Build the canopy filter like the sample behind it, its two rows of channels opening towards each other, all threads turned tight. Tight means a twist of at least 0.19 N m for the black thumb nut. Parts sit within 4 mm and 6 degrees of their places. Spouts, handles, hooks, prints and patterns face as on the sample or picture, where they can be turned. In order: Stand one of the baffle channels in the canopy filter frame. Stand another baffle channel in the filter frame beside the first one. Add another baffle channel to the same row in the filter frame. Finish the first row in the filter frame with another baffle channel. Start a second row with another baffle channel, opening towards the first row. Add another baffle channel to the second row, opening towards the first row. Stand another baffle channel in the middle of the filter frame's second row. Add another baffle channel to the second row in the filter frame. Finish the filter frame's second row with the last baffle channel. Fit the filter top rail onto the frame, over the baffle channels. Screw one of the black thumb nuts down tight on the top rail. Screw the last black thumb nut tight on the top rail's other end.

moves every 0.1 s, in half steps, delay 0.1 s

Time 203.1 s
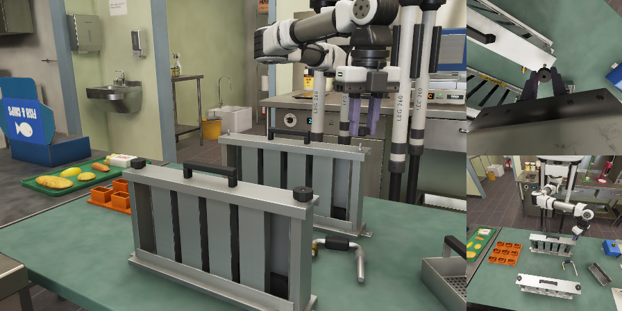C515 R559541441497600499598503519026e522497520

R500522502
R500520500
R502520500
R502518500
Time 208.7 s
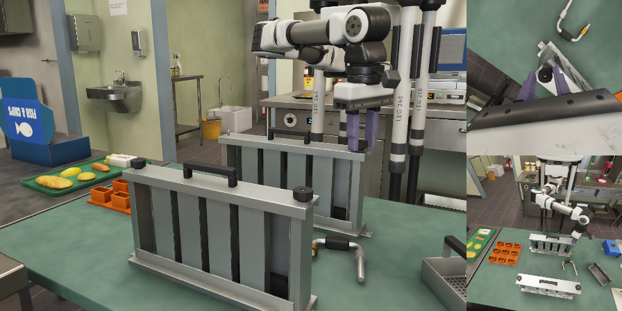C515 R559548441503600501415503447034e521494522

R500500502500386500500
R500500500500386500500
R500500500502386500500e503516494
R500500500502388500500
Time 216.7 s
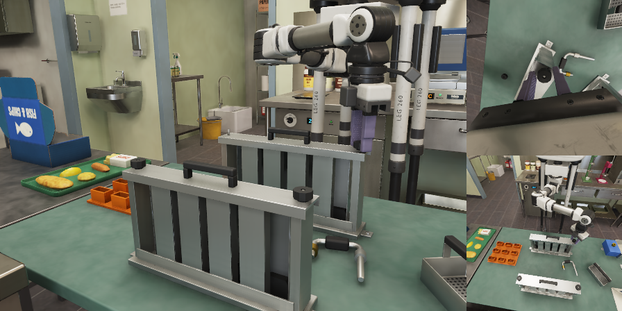C515 R559548441499600503525503403034e522498520

R498500500500386500500
R498500500500388500500
R500500500500388500500
R500500500500394500500
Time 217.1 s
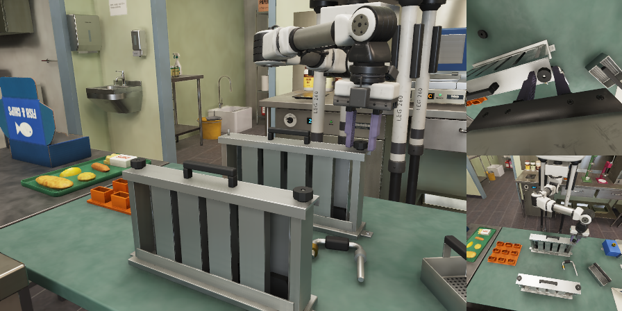C515 R559548441497600501586503450034e521499520

R500500500500430500500
R500500500500470500500
hold
R500500498502500500466
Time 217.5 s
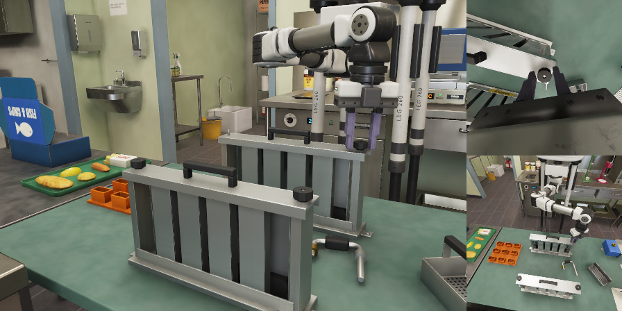C515 R559548441497600500600503498034e521500521

hold
R500500500
hold
hold
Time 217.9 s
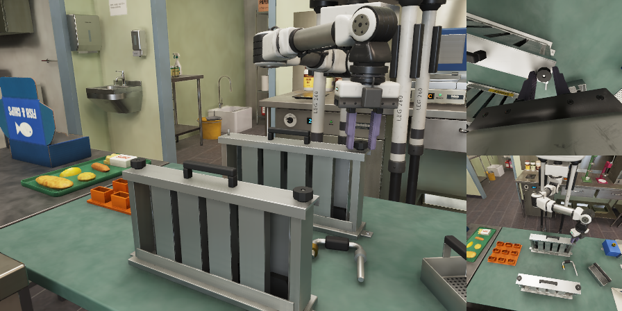C515 R559548441497600501600503498027e521500520

hold
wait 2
R500500502500544500500
R500500502500588500500
R500500502500612500500
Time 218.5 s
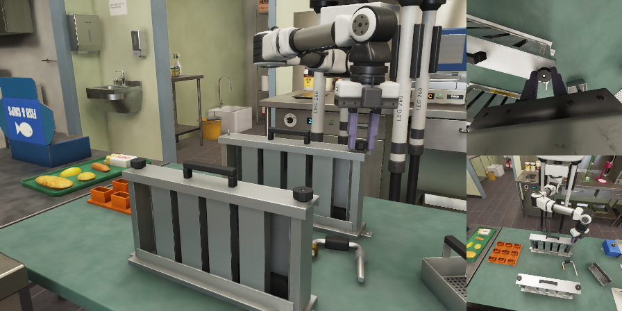C515 R559548441497600501599503489026e521500520

R502500502500614500500e502498498
R502500502500614502500
R502500502500614502500
R502500502500614502500
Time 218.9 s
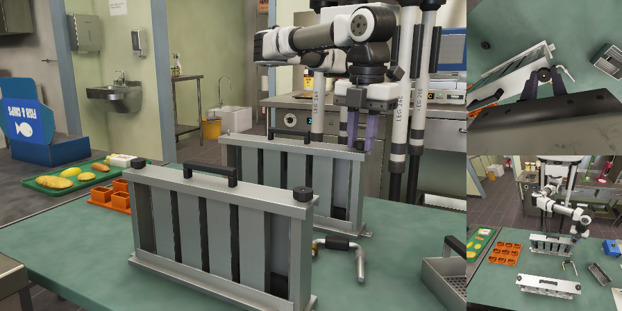C515 R559548441498600503564503423026e522499520

R502500502500614502500
R502500502500614502500
R504500500500614502500
R504500500502614500500
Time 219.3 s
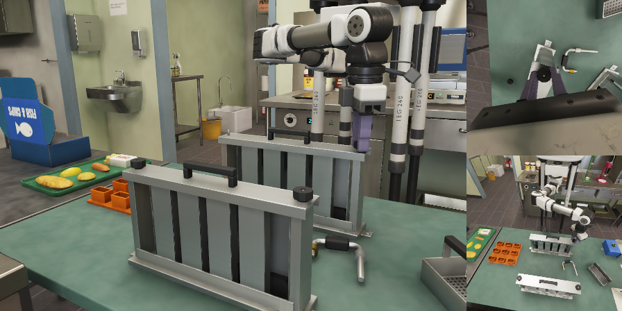C515 R559548441501600503491503400026e521498521

R504500500502614500500
R504500500500616500500
R504500500500614500500e498496502
R504500498502614500500
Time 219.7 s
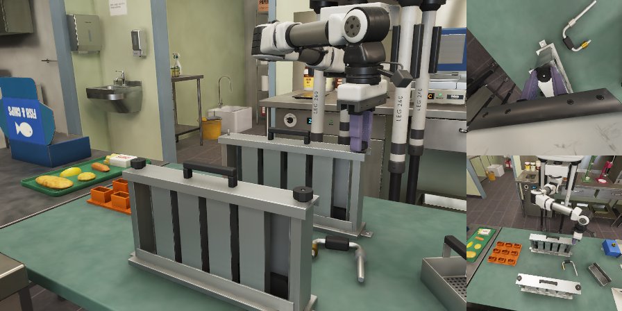C515 R559548441503600502423503437026e521495522

R504500498502614500500
R502500498500614500500
R502500498500614500500
R502500498500614500500
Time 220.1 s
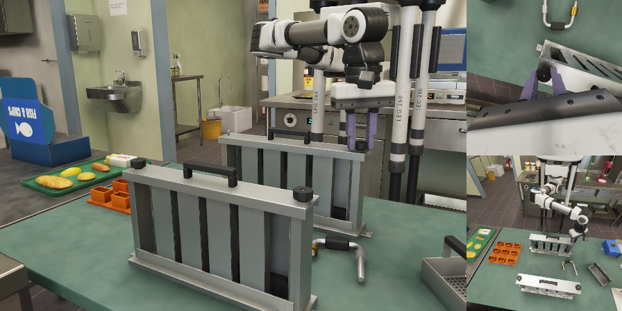C515 R559548441503600499401503510026e520494523

R502500496500614500500
R502500496500614500500
R500500498500614500500
R500500498500612500500
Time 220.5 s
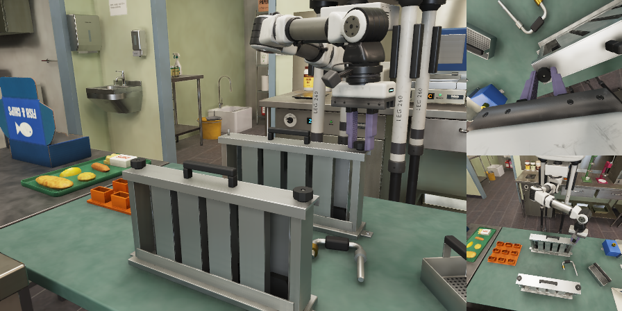C515 R559548441502600497437503578026e521490524

R500500498500612500500
R500500498500614500500
R500500498500614500500
R500500498502614500500
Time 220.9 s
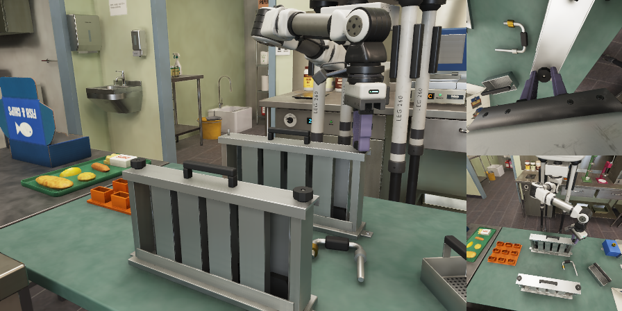C515 R559548441500600496510504599026e522485524

R498500500502606500510
R498500500500570500508
R500500500500530500500
hold
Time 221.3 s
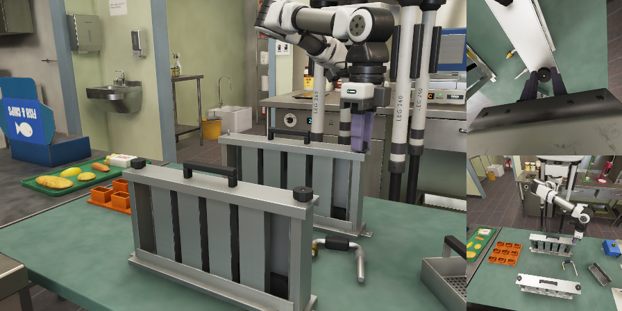C515 R559548441498600497570504571026e524480524

R500500500
hold
R500500500500492500500
R500500500500456500500
R500500500500416500500
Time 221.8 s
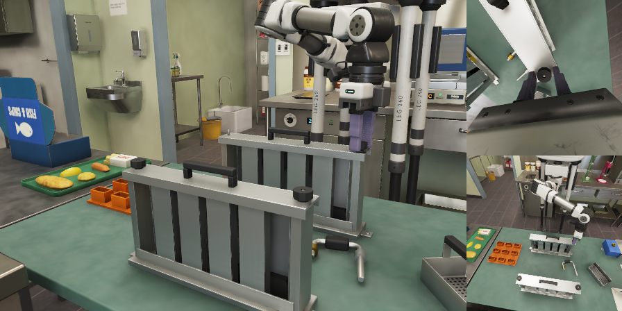C515 R559548441498600497571503570034e524480524

R500500500500392500500
R500500500500386500500
R502502500500386500500
R502500500500386500500
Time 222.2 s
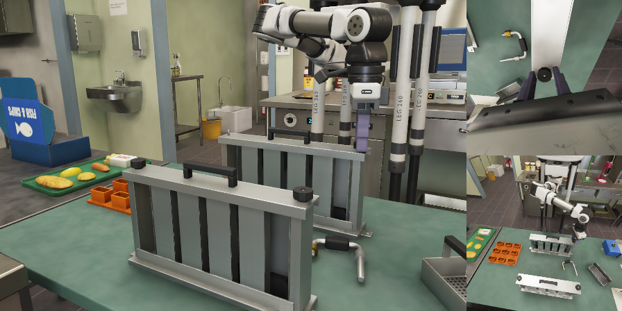C515 R559548441500600497513503599034e522484524

R500500500500388500500
R500500500500388500500
R500502500500386500500
R502500500500386500500
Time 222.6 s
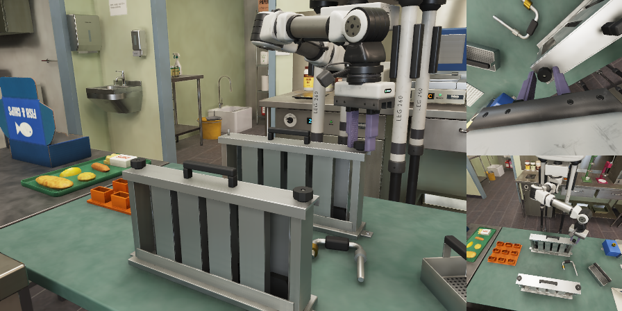C515 R559548441502600497440503580034e521489524

R502500500500386500500
R502500500500386500500
R500500500500386500500e498524496
R500500502500388498500
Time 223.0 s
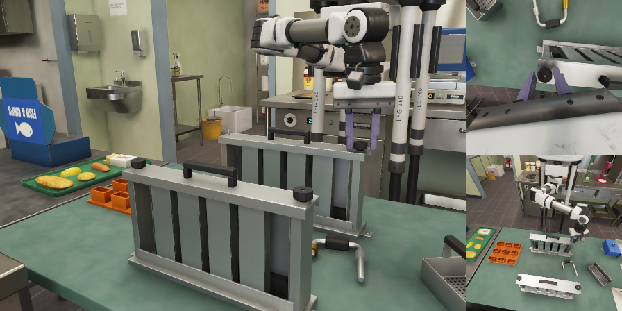C515 R559548441503600499401503513034e521492523

R498500502500388498500
R498500502500386500500
R500500500500386500500
R500500500500386500500
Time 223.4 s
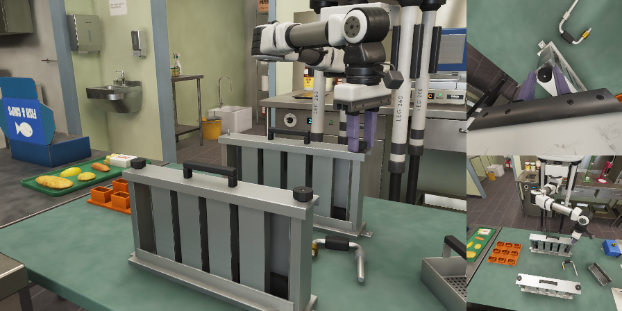C515 R559548441503600502421503439034e521496522

R500500500500388500500
R500500500500388500500
R500500500500386500500
R500500500500386500500
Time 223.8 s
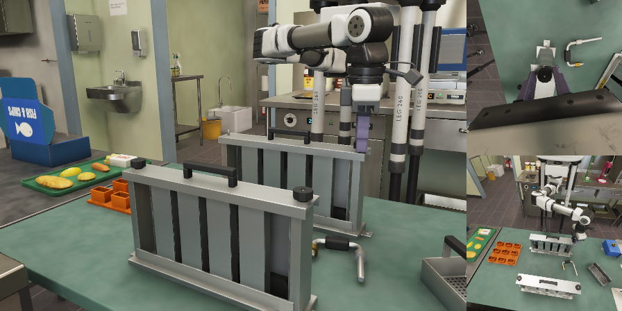C515 R559548441500600503486503401034e522498520

R498500500500386500500
R498500500500394500500
R500500500500430498500
hold
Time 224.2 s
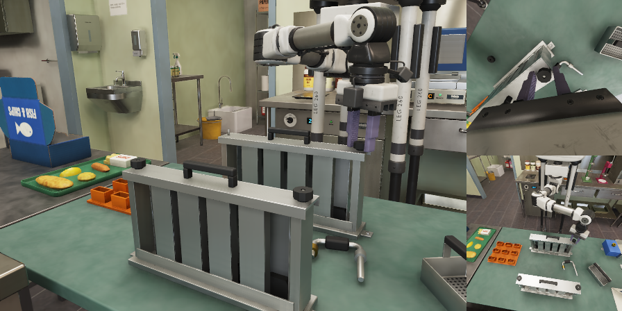C515 R559548441498600502560503420034e522499520

R500500500500496500500
R500500500500500500466
hold
hold
hold
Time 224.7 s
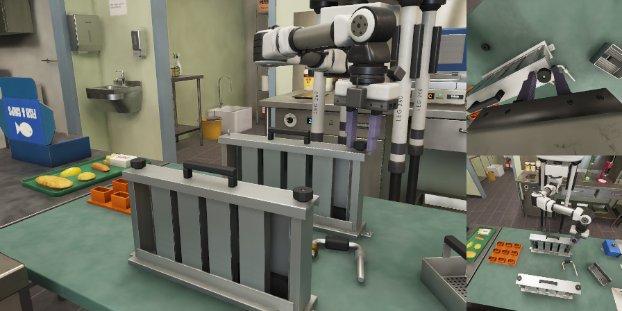C515 R559548441498600502570503428034e521499520

hold
hold
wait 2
R500502500500546502500
R500502500500590502500
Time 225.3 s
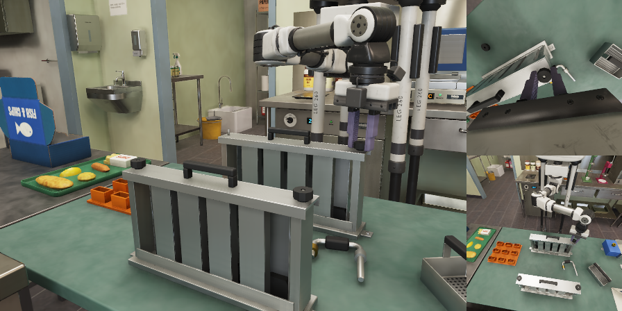C515 R559548441498600502569503428026e521499520

R500502500500616500500
R500502500502616500500
R500502500502618500500e498498504
R502502500502618500500
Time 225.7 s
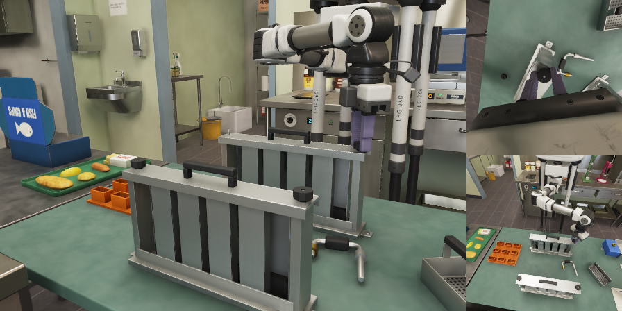C515 R559548441500600503507503400026e521498520

R502502500502618500500
R502502500502616500500
R502502500502616500500
R502502500502618500500
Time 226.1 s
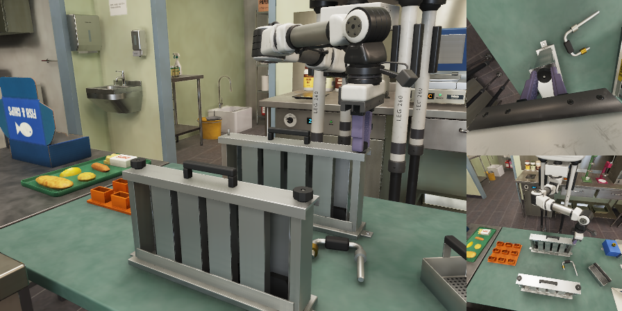C515 R559548441502600502432503426026e521496521

R502502500502618500500
R502502500502618500500
R502502500502616500500
R502502500502616500500
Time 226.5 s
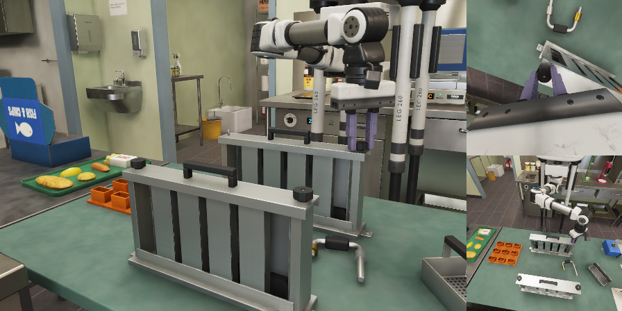C515 R559548441503600499400503499026e520493523

R502502500502618500500
R502502500502618500500e502486504
R502502500500618500500
R502502500500610500500
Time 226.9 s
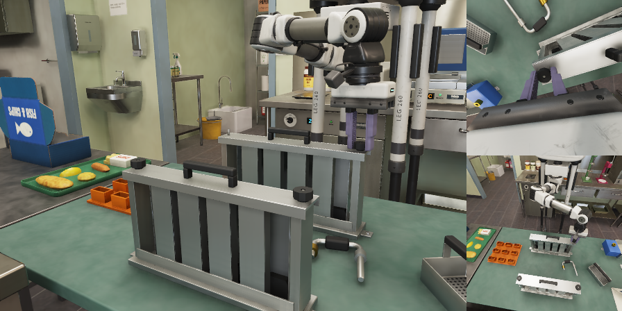C515 R559548441502600497430503572026e521490524

R502502498500572500500
R504502498500532498500
hold
hold
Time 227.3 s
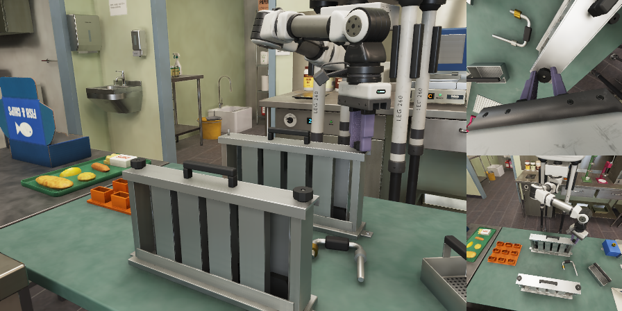C515 R559548441500600497474503597026e521487524

R502502498500522498500
R502502498500538498500
R502502498500532498500
hold
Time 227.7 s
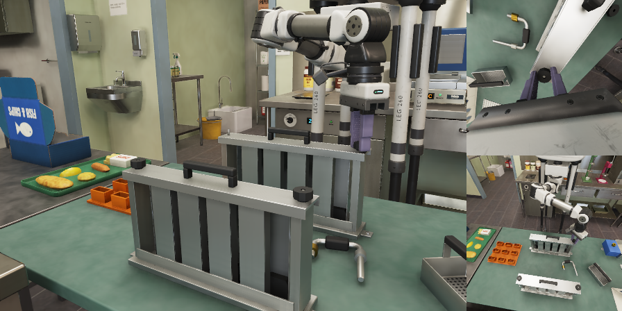C515 R559548441500600497486503599026e522486524

hold
R502502498498504500510
hold
hold
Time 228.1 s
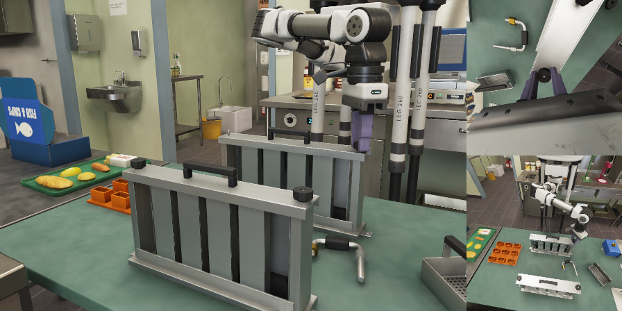C515 R559548441499600497491503600026e522486524

hold
hold
hold
R500494500
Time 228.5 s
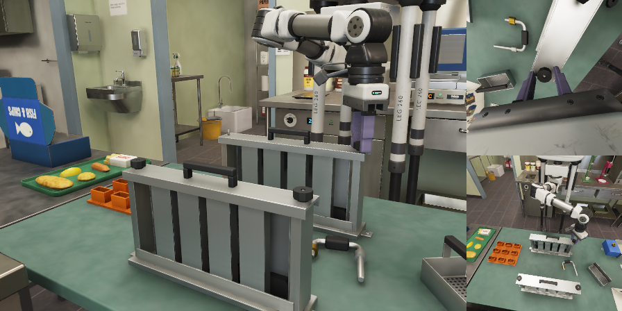C515 R559548441500600497492503600036e522486524

R500474500500498498500
R498452504500492500500
R491446515500478500500
R483456529500460500510
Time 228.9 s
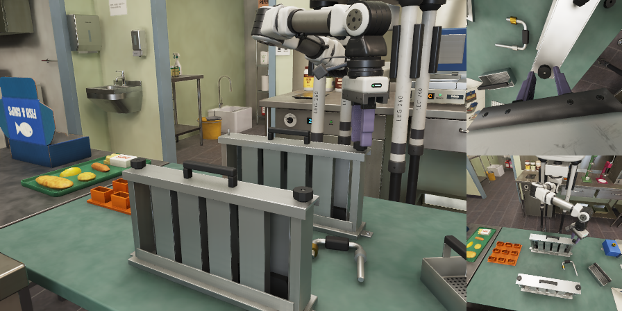C515 R559544441500600497491503600036e522484525

R476474544500442500500
R471488554500428500500
R469498562500420500500
R468500564500416498500
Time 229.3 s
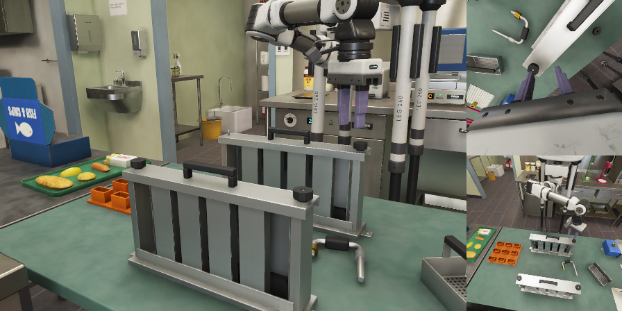C515 R555537449501600497456504589046e517482533

R468500564502414500500
R467500561502414500500e465526553
R467500561500416500500e467528555
R466500563500416498500e469528558
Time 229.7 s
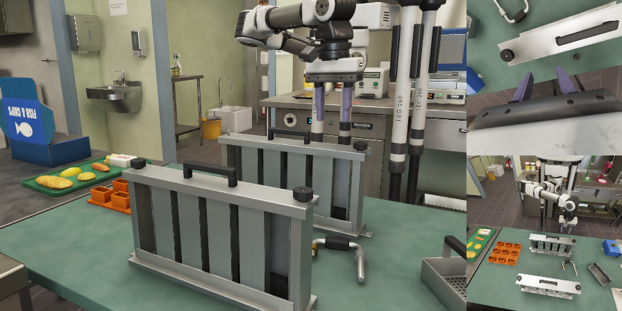C515 R549537462502600498413503550046e509486544

R466500563500414500500e473524558
R466500563500414500500e475526558
R467500561500416500500e479524554
R467500561502416500500e481526555
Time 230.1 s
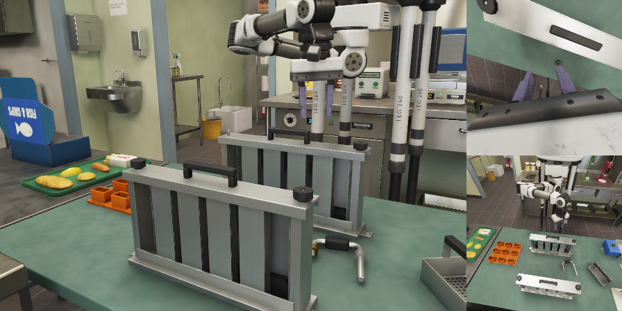C515 R542537474503600499400503493046e504492556

R469504558500414500500e485516557
R471510554500414500500e491498557
R476520546500414500500e492504549
R483530537502416500500
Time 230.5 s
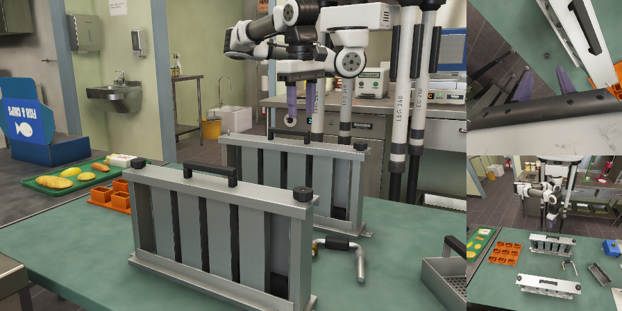C515 R536538486503600501421503439046e501495568

R486542525502416500500
R490552517500414500500
R495560512500414500500
R497566506500414500500
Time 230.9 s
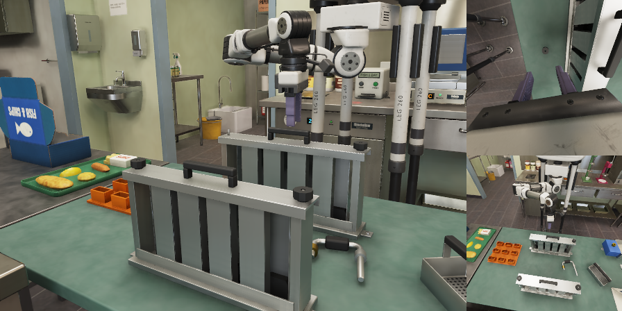C515 R533546492501600503469503405046e499501573

R498570500500416500500
R500570498500416500500
R500570498500414500500
R500570500500414500500
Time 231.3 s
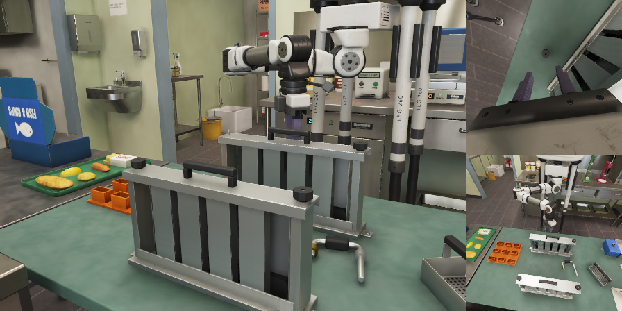C515 R532560493500600503527503404046e498510573

R500570500498414500500
R500568500498416500500e501536506
R500566500500420500500e502536504
R500562500500426500500
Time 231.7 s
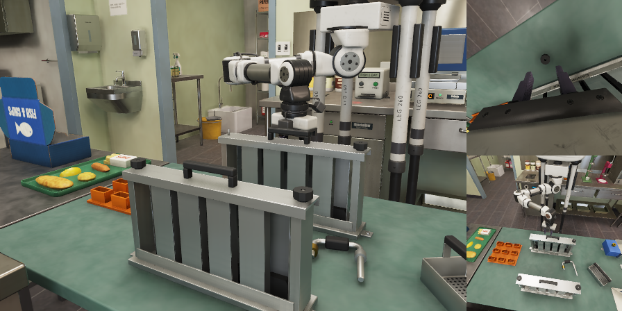C515 R532574493498600502576503435046e499517574

R500550500500440500500
R502534500500456500500
R502518500500476500500
hold
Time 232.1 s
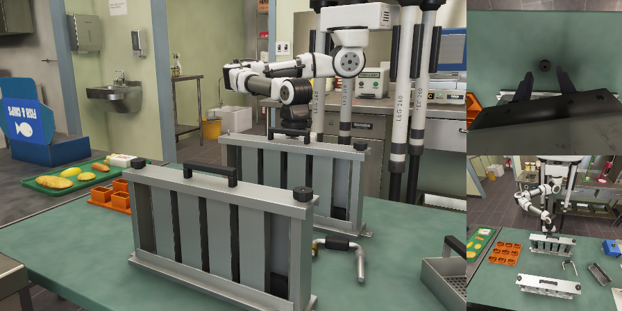C515 R532584493497600502596503473046e499521574

hold
hold
R498516500
R498534500
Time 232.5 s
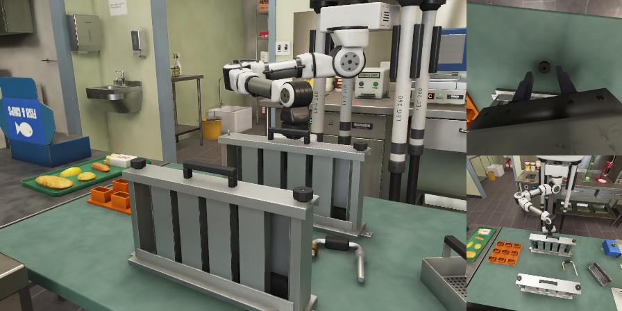C515 R532585493497600501597503477046e499521574

R498546500
R498542498
R498528500
R500510500
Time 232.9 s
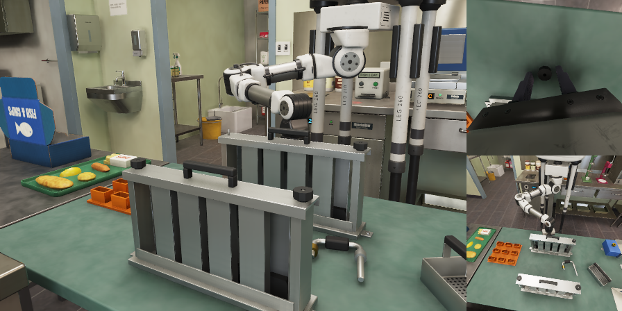C515 R532594493497600501597503477046e499524574

hold
R500500500498500502460
R500500500500500500460
R500500500500500500460
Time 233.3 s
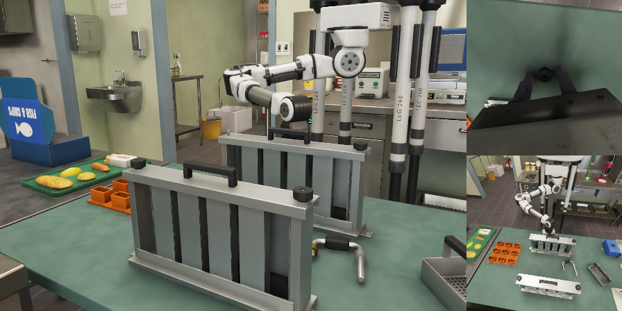C515 R532594493497600501597503477046e499525574

hold
R500500500500500500460
hold
R500496500
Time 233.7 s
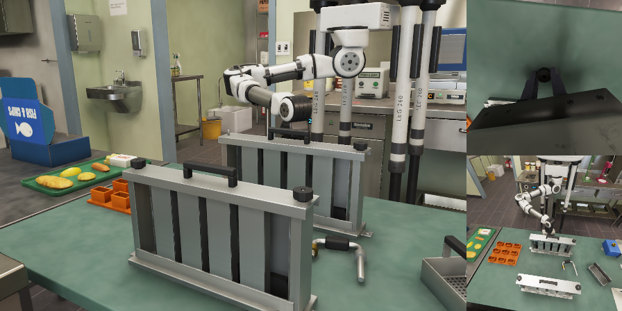C515 R532594493497600501597503477024e499525574

R500476500
R500452500e498484502
R494424499500502500500
R486406497500504500500
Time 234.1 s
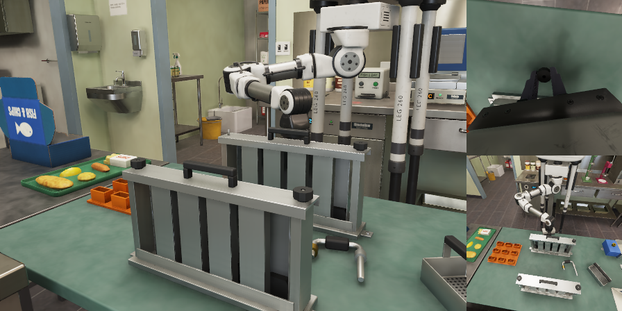C515 R532588493497600501597503477024e499523574

R476396494500504500500
R469394491500504500500
R465394489500504500500
R463396489e500454500
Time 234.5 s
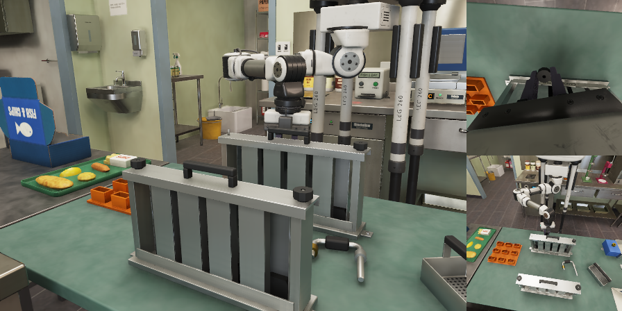C515 R527567491497600501596503474024e498513575

R459398488500504500500
R451404486
R437416483502504500500
R424430477502504500500e509438493
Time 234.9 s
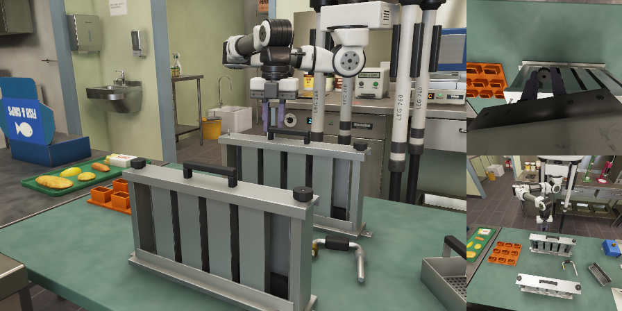C515 R518547489497600501596503472024e499503575

R410454474e511442491
R406476472500504502500e507470485
R418494477e502500480
R435500480500504502500e501502486
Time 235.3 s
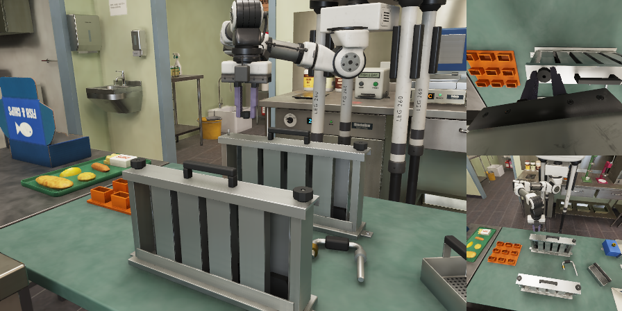C515 R501538484498600502595503469024e500494572

R453504486
R465502489
R480500494
hold
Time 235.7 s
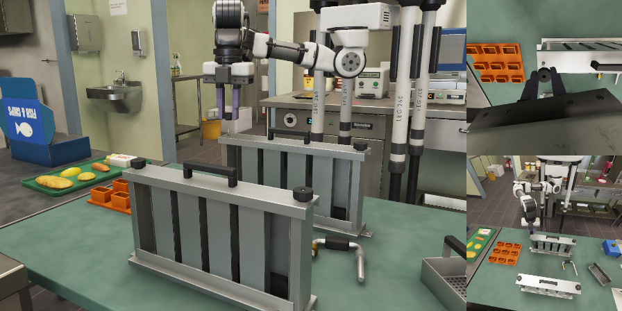C515 R491538482497600502595503468024e501494569

R500500500
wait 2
R503512506
R505524510
R503528510
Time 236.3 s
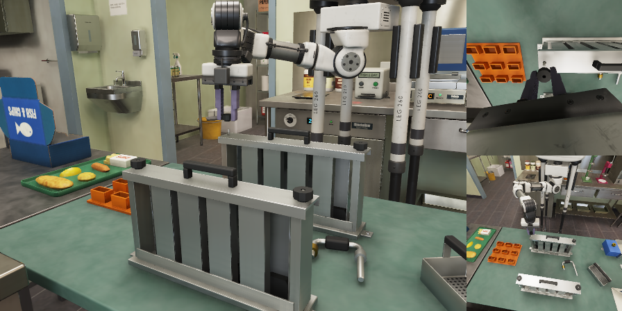C515 R492540482497600502595504468024e500494569

R501526506
R502524502
R500522500
R500518500
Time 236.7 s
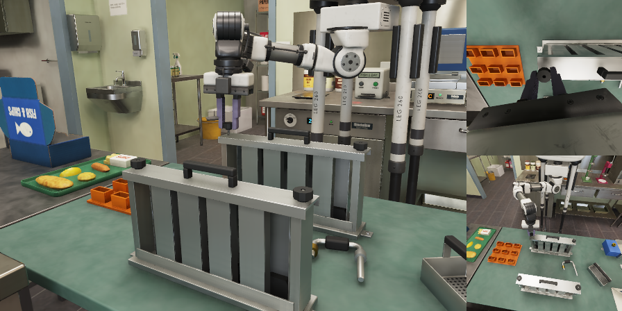C515 R492545483497600501595504468024e500497571

R500520500
hold
hold
R500504500500500500500
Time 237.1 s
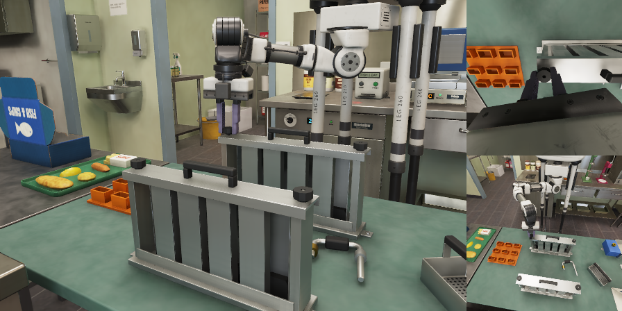C515 R492547483497600501595503468024e499499571

hold
hold
R502504500500546500500
R502504502500590500500
R502504502500616500500
